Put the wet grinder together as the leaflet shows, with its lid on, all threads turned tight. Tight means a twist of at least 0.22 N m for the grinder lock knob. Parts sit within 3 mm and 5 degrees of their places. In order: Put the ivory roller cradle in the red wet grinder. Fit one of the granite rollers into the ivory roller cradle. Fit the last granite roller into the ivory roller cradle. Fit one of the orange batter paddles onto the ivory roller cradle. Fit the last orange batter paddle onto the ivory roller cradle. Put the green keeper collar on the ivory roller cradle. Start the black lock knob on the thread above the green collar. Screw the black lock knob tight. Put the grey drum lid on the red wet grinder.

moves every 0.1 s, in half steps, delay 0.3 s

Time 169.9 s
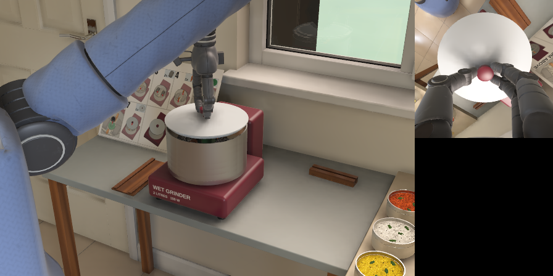C527 R496652588500600500484500599024t500476676i515523677m485524678e535526493

R498502497
R498506497
R498508497502500499500
R498508497
R499506496503500500500
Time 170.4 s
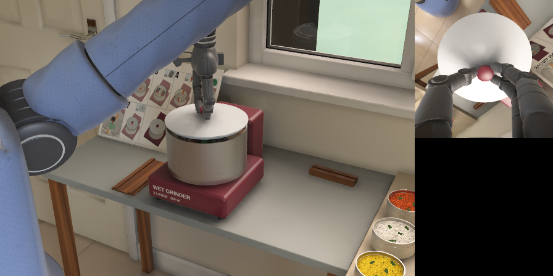C527 R496653588500600500484500599024t500476676i515523677m485524678e536527493

R500506497
R499506498
R499506498
hold
R499496498
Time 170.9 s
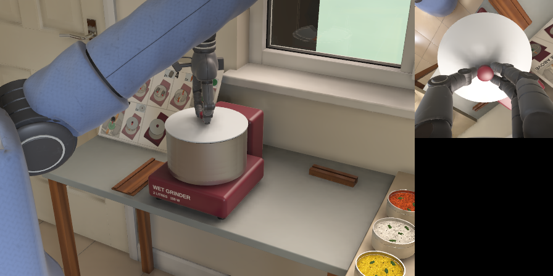C527 R496656588500600501484499599024t500476676i515523677m485524678e537528493

hold
hold
R499496496
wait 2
Rt500511496i500492498m500489497
R499498498t500501500i500499500m500499500
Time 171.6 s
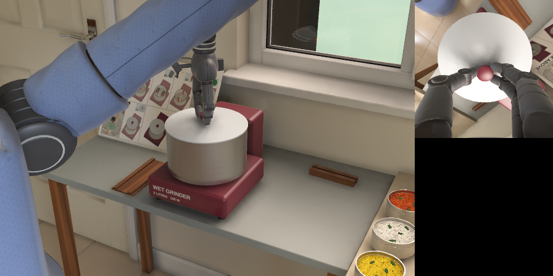C527 R496656588500600501484499599024t500476676i515522677m485524678e537529494

Rt500499500i500501500m500501500
Rt500498500i500503500m500503500
Rt500497500i500504500m500504500
Rt500493500i500507500m500507500
Rt500493500i500507500
Rm500503500
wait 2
R498488497t500492500i500508500m500508499
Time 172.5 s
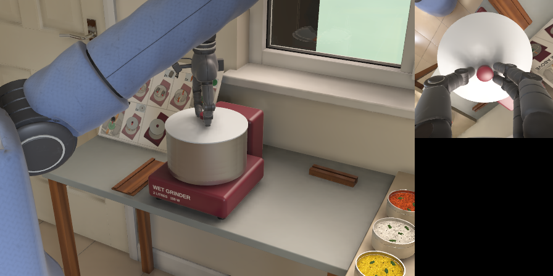C527 R496656589500600501484499599040t500468676i515530678m485532678e537529494

R498474497m500508499
R499454498m500507500
R499432498
R498416497
R499408496
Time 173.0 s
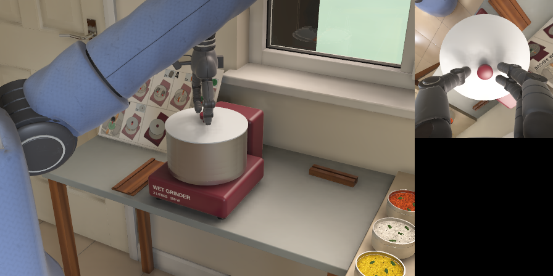C527 R496653588500600501484499599056t500460676i515539678m485539678e537528493

R499428498e480466482
R499464498
hold
hold
hold
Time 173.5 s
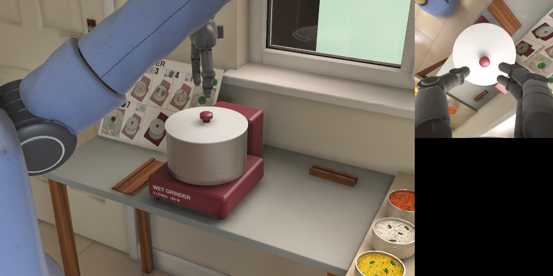C527 R496634588500600502484498599059t500459676i515540678m485541678e532518486

hold
hold
hold
hold
hold
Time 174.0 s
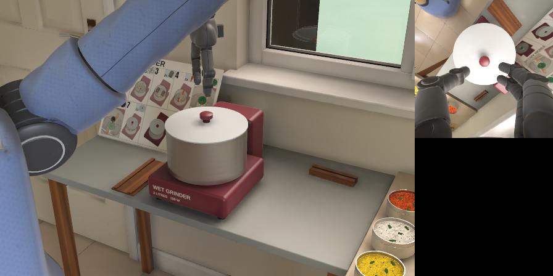C527 R496634588500600501484499599059t500459676i515540678m485541678e531518486

hold
hold
hold
hold
hold
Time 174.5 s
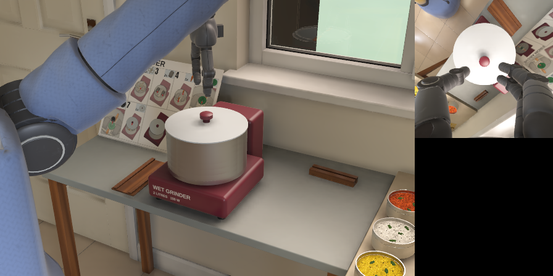C527 R496634588500600501484499599059t500459676i515540678m485541678e531518486

hold
hold
hold
hold
hold
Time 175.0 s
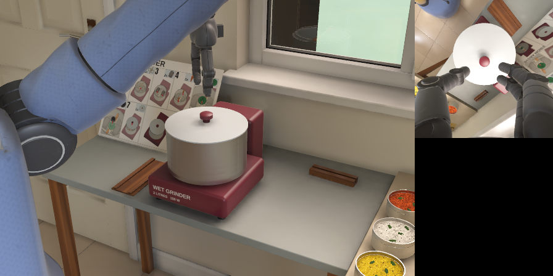C527 R496634588500600501484499599059t500459676i515540678m485541678e531518486

done
